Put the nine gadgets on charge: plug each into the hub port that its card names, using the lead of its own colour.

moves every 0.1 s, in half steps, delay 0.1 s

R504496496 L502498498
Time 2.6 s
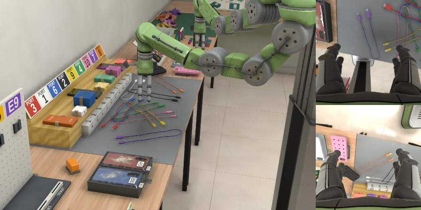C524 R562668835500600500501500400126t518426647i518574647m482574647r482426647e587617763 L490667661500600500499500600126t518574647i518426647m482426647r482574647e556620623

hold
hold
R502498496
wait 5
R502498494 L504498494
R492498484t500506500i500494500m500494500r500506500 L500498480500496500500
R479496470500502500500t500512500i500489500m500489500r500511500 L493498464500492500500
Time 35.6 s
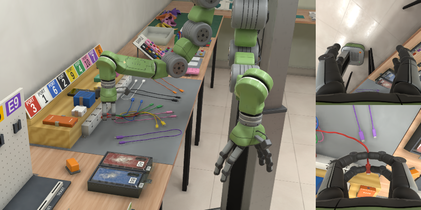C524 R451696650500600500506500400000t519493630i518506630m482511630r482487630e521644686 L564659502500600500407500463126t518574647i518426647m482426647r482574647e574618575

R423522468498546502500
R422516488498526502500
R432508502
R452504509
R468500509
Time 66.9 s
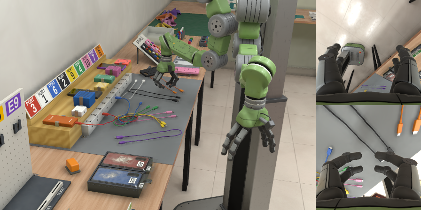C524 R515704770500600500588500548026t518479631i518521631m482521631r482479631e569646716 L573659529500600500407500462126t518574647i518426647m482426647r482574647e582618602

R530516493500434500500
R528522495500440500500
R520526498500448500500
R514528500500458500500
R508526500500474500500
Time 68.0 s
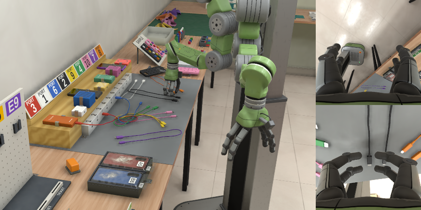C524 R523713768500600500537500593026t518479631i518521631m482521631r482479631e573645710 L573659529500600500407500462126t518574647i518426647m482426647r482574647e582618602

R504532506498504498500
R502540506
R500534504500502500500
R500528502
R500520502
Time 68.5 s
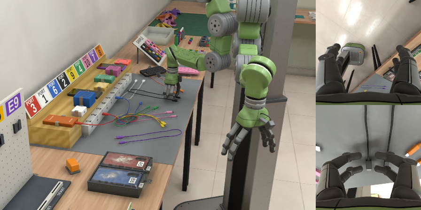C524 R523720769501600499539500592026t518479631i518521631m482521631r482479631e571646711 L573659529500600500407500462126t518574647i518426647m482426647r482574647e582618602

R500514502
R502508500
hold
hold
Rt500502500i500497500m500497500r500503500
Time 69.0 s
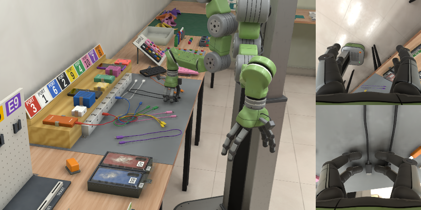C524 R523723769501600500539500592026t518479631i518521631m482521631r482479631e571647711 L573659529500600500407500462126t518574647i518426647m482426647r482574647e582618602

R502504502t500504500i500495500m500495500r500505500
Rt500504500i500495500r500505500
Rt500504500i500495500m500495500r500505500
Rt500503500i500495500m500496500r500505500
Rt500503500i500495500m500496501r500505500
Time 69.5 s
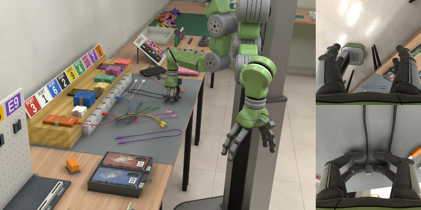C524 R523723769501600501539499592016t518483631i518516631m482517630r482484631e571647711 L573659529500600500407500462126t518574647i518426647m482426647r482574647e582618602

Rt500503500i500495500m500499501r500502500
Rt500503500i500495500m500501501r500500499
Rt500504500i500495500
Rt500504500i500495500m500501500
Rt500504500i500495500
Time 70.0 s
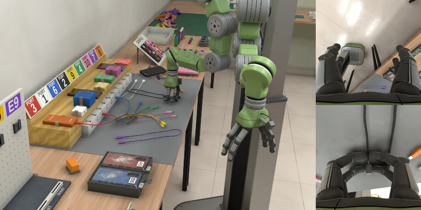C524 R523723769501600501539499592005t518488631i518509631m482515630r482485631e571647711 L573659529500600500407500462126t518574647i518426647m482426647r482574647e582618602

Rt500504500i500495500
Rt500504499i500495499
Rt500505499i500494499
Rt500504496i500492495m500495497r500506497
Rt500512490i500481485m500482490r500518489
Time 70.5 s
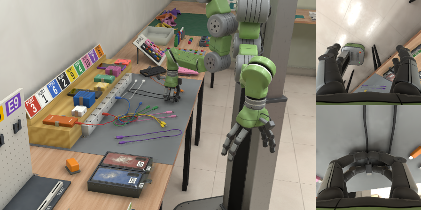C524 R523723769501600500539499592000t518491632i518506632m482516630r482485630e571647711 L573659529500600500407500462126t518574647i518426647m482426647r482574647e582618602

Rt500520483i500471473m500472480r500528479
Rt500522482i500469471m500471479r500530477
hold
R500494502
R500486502r500531476
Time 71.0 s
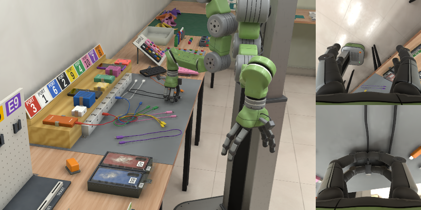C524 R523723769501600500539499592000t518492631i518506631m482513629r482486630e571647711 L573659529500600500407500462126t518574647i518426647m482426647r482574647e582618602

R500474502
R502468500
R500466502
R500474502
R500484502
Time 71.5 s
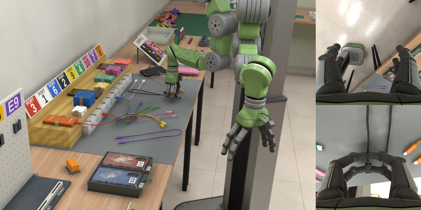C524 R523717769500600500539500592000t518492631i518506631m482513629r482486630e572646711 L573659529500600500407500462126t518574647i518426647m482426647r482574647e582618602

hold
hold
hold
hold
R498486500500506500500
R494472496500512500500
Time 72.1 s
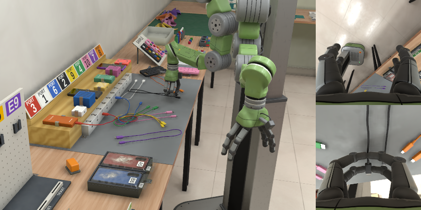C524 R523715769500600500539500592000t518492631i518505631m482513629r482486630e572646711 L573659529500600500407500462126t518574647i518426647m482426647r482574647e582618602

R480460486500524500500
R463460477500534500500
R441468463500548500500
R427480454498558500500
R423490450498564502500
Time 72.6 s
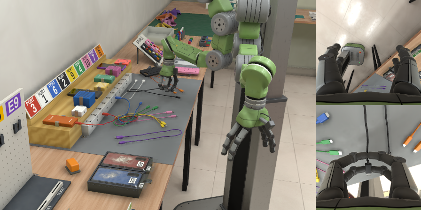C524 R516706764501600501561499579000t518492631i518505631m482513629r482486630e573645714 L573659529500600500407500462126t518574647i518426647m482426647r482574647e582618602

R427496450498568502500m500471478
R435500448498568502500
R439500445500568502500
R447500445500568502500
R451500445498568502500t500522481
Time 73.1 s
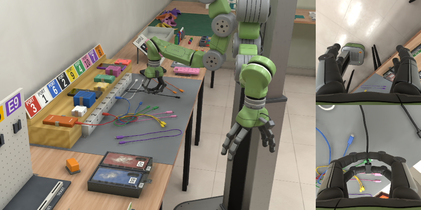C524 R497705750500600501595500532000t518492631i518505631m482513629r482486630e569648723 L573659529500600500407500462126t518574647i518426647m482426647r482574647e582618602

R455500445498568502500
R457500443498568502500
R459500443498568500500
R461498443498568500500
R461498441500568500500
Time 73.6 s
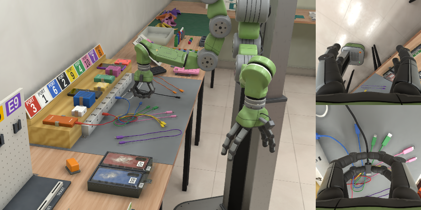C524 R485705735500600501596500472000t518492631i518505631m482513629r482486630e561650727 L573659529500600500407500462126t518574647i518426647m482426647r482574647e582618602

R463500439500568502500
R465500437500568502500
R466502435498568500500
R466502431498568500500
R468504429498568500500
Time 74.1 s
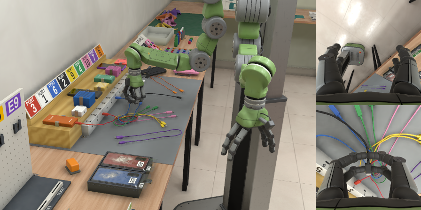C524 R475705719500600501563501422000t518492631i518505631m482513629r482486630e551651726 L573659529500600500407500462126t518574647i518426647m482426647r482574647e582618602

R470508425498568502500
R472512419498568502500
R478520410498568500500
R476528409498564500500
R458534429498552500500
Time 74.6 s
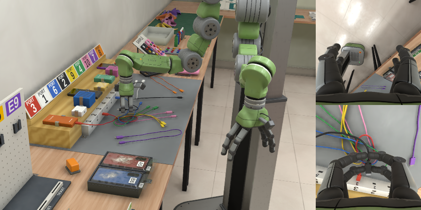C524 R467709698501600501507501400000t518492632i518505631m482513629r482486630e540650721 L573659529500600500407500462126t518574647i518426647m482426647r482574647e582618602

R437534453498536500500
R430528480498520502500
R436520500
R454512509
R470506509
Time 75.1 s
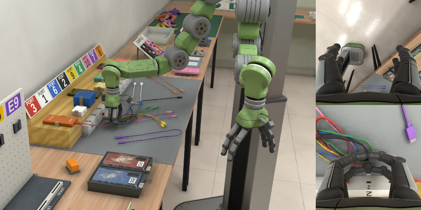C524 R452717686502600501479501402000t518492632i518505631m482513629r482486630e523645714 L572659529500600500407500462126t518574647i518426647m482426647r482574647e582618602

R486502506
hold
Ri500469472
hold
hold
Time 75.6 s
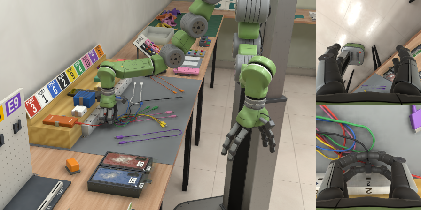C524 R448718687501600500479500402000t518492632i518505631m482513629r482486630e519643713 L573659529500600500407500462126t518574647i518426647m482426647r482574647e582618602

R494500506
R488500508500500498500
R486498506
R490498504
R492498504
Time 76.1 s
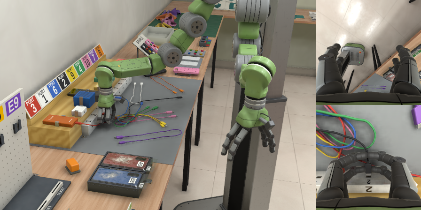C524 R446718688502600500479501402000t518492632i518505631m482513629r482486630e517641713 L573659529500600500407500462126t518574647i518426647m482426647r482574647e582618602

R492500504
R490500506
R488498506
R484498506
R478498507
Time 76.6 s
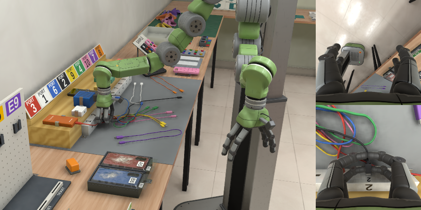C524 R444718688502600500479501402000t518492632i518505631m482513629r482486630e514640712 L573659529500600500407500462126t518574647i518426647m482426647r482574647e582618602

R476498507
R476496507
R482498506
hold
R488496504
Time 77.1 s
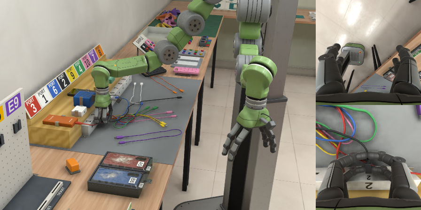C524 R442718689502600500479501402000t518492632i518505631m482513629r482486630e512638712 L573659529500600500407500462126t518574647i518426647m482426647r482574647e582618602

R494496502
R496498502r500531475
hold
hold
hold
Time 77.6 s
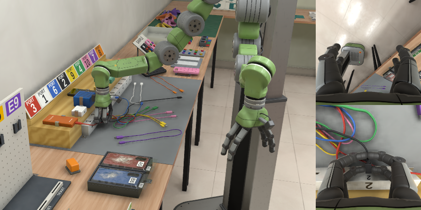C524 R442718689502600500479501402000t518492632i518505631m482513629r482486630e513639712 L573659529500600500407500462126t518574647i518426647m482426647r482574647e582618603

hold
Rt500520483i500472476m500474481r500529479
Rt500508491i500487489m500485491r500516490
Rt500493498i500508498m500502499r500500498
Rt500487500i500516500m500508501r500493500
Rt500486501i500519502m500510502r500492501
R498498502t500491501i500513502m500509502r500492501
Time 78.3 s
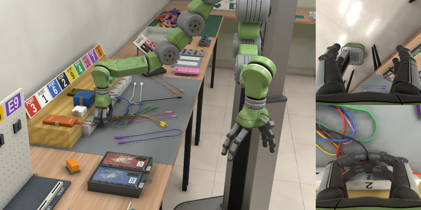C524 R442718689502600500479501402007t518486630i518510629m482515629r482484629e513639712 L573659529500600500407500462126t518574647i518426647m482426647r482574647e582618602

Rt500498500i500505501m500503501r500497501
Rt500501499
Ri500499500r500501500
Rm500499500
R504492502
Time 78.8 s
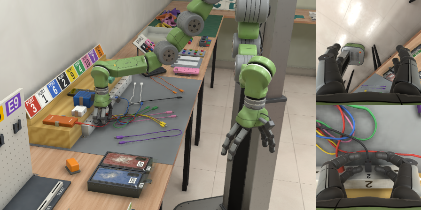C524 R441718689502600500479501402027t518479630i518522631m482522631r482478631e512639712 L573659529500600500407500462126t518574647i518426647m482426647r482574647e582618602

R508478502
R518462500
R530448495
R552446499500502500500
R572446510500508500500
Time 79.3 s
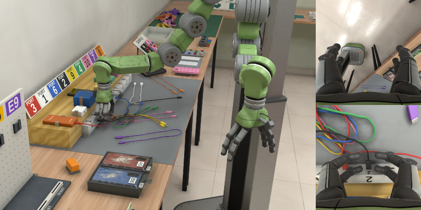C524 R445711688501600500479500402026t518479630i518521631m482521631r482479631e517641713 L572659529500600500407500462126t518574647i518426647m482426647r482574647e582618602

R581466536500520500500i500498499m500498499r500502499
R572496566500536498500t500505498i500492496m500492496r500508496
R560520591500550498500t500501500i500498499m500498499r500502499
R550528601500560498500t500505498i500492497m500492497r500508497
R544526601500564498500t500499501i500502502m500502502r500498502
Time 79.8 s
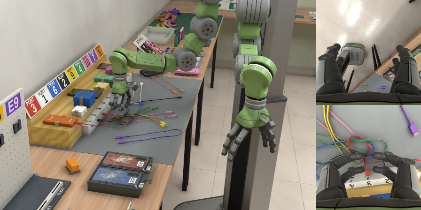C524 R462705700501600500456500410018t518482629i518517628m482517628r482483628e536649721 L573659529500600500407500462126t518574647i518426647m482426647r482574647e582618602

R542518599502568500500
R540512597502568500500
R538508593502568500500
R536504589502568500500
R534502587502568500500i500501500
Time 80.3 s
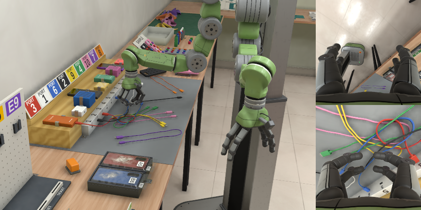C524 R473710725500600499413500451021t518481630i518518630m482518630r482482630e550652727 L573659529500600500407500462126t518574647i518426647m482426647r482574647e582618602

R534500587502568500500
R538498585502568500500
R544496581502570498500
R550496577502570498500
R556494573502568500500
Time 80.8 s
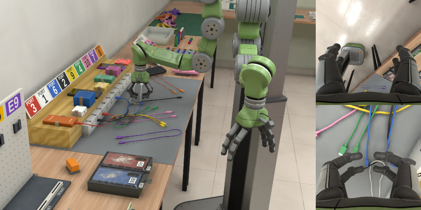C524 R483710747500600499401500511022t518481630i518519630m482518630r482482630e557653727 L573659529500600500407500462126t518574647i518426647m482426647r482574647e582618602

R564492569502566500500
R572488566502568500500
R581484562502568500500
R589484554502568498500
R597484550502566498500
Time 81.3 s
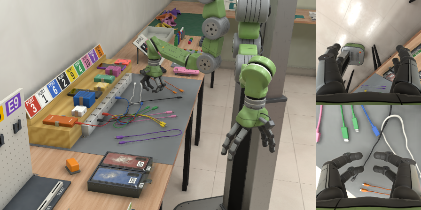C524 R500707764499600499426500567022t518481630i518519630m482518630r482482630e565652723 L573659529500600500407500462126t518574647i518426647m482426647r482574647e582618602

R599490546500560498500
R597502542500552498500
R583518534502540498500
R559534527502526498500
R534540515502514498500
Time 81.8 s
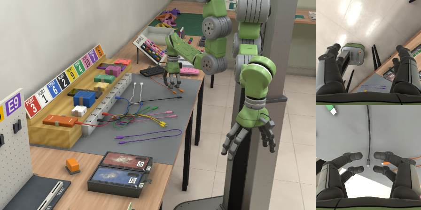C524 R524706775499600499468500595022t518481630i518519630m482518630r482482630e568651713 L573659529500600500407500462126t518574647i518426647m482426647r482574647e582618602

R516536510
R506524504
R502510502500500500500
hold
hold
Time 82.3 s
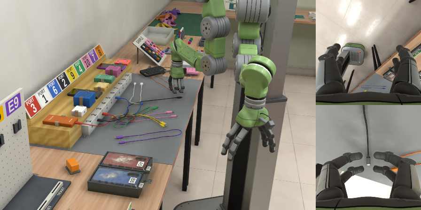C524 R529714777500600500474500597022t518481630i518519630m482518630r482482630e568651711 L573659529500600500407500462126t518574647i518426647m482426647r482574647e582618602

hold
R500516502
R500532502
R500536502
R500532502
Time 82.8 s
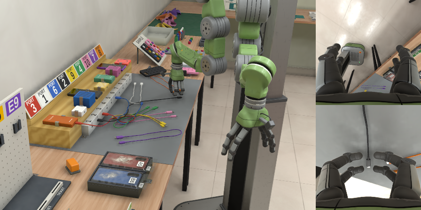C524 R529718777500600500474500597022t518481630i518519630m482518630r482482630e568651711 L573659529500600500407500462126t518574647i518426647m482426647r482574647e582618602

R502528500
R502522500
R500514502
R500508502
hold
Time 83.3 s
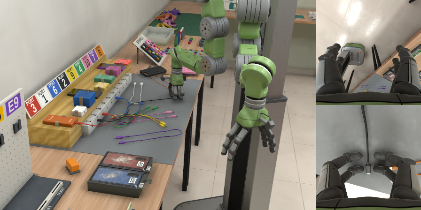C524 R529723777500600500474500597022t518481630i518519630m482518630r482482630e567651711 L573659529500600500407500462126t518574647i518426647m482426647r482574647e582618602

hold
Rt500503500i500498500m500498500r500502500
Rt500505500i500495500m500495500r500505500
hold
Rt500504500i500495500m500495500r500505500
Ri500495500m500495500r500505500
Rt500503500
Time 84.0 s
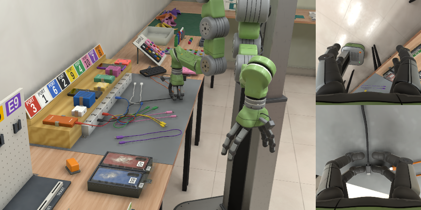C524 R529724777500600500474500597012t518486630i518514630m482514630r482486630e567651711 L573659529500600500407500462126t518574647i518426647m482426647r482574647e582618602

Rt500503500i500495500m500501500r500499500
Rt500503500i500495500m500501500r500499500
Rt500504501
Rt500504500i500495500
Rt500504500i500495500
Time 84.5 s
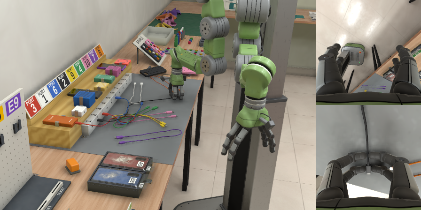C524 R529723777500600500474500597001t518490630i518508630m482514631r482486631e567651711 L573659529500600500407500462126t518574647i518426647m482426647r482574647e582618602

Rt500504500i500495500
Ri500494500
Rt500504496i500492495m500493496r500507496
Rt500513490i500480485m500480488r500520488
Rt500520483i500471473m500471478r500529478
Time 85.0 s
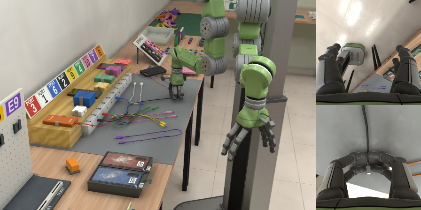C524 R529723777500600500474500597000t518492632i518506632m482513630r482487630e567651711 L573659529500600500407500462126t518574647i518426647m482426647r482574647e582618602

Rt500522482i500470472m500471477r500530476
R500494502
R500484502
R500474502
R500468502
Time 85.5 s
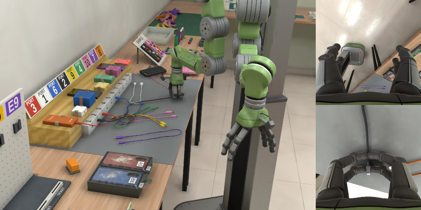C524 R529722777500600500474500597000t518493631i518506631m482511629r482488630e567651711 L573659529500600500407500462126t518574647i518426647m482426647r482574647e582618602

R502468502
R502474500
R500484500
hold
R500500502
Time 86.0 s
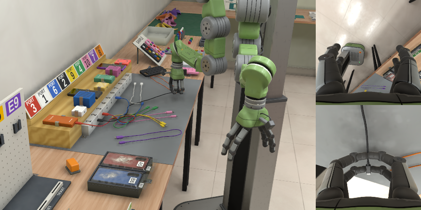C524 R529715777500600500474500597000t518493631i518506631m482511629r482488630e568651710 L573659529500600500407500462126t518574647i518426647m482426647r482574647e582618602

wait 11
Ri500469472
hold
hold
hold
hold
hold
hold
hold
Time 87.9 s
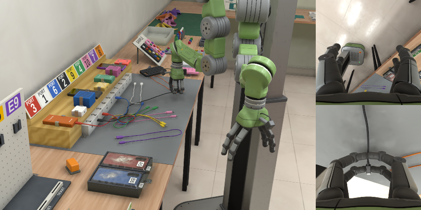C524 R529715777500600500474500597000t518493631i518506631m482511629r482488630e568651711 L573659529500600500407500462126t518574647i518426647m482426647r482574647e582618602

hold
hold
hold
hold
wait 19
R498486500500494500500
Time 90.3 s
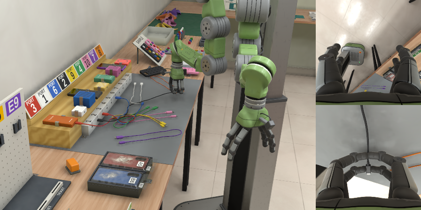C524 R529715777500600500474500597000t518493631i518506631m482511629r482488630e568651711 L573659529500600500407500462126t518574647i518426647m482426647r482574647e582618602

R490470500500486500500
R474458495500474500500
R454454489500462500500
R432460486500448500500
R416468482500436500500
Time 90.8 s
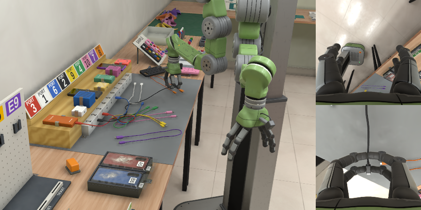C524 R522706775500600501454499589000t518493631i518506631m482511629r482488630e568651713 L573659529500600500407500462126t518574647i518426647m482426647r482574647e582618602

R412478480498430500500
R416486480498430500500
R421490478498430502500
R425492472498428502500
R431492466498428502500
